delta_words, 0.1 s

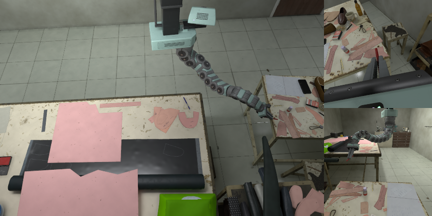R 830 1600 869, 74 65 -17, -23 0 -97, 8. Base. Camera 1797, -1 86 51, 100 1 0

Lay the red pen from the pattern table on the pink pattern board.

R down 1 away 1 close 8 B466522444
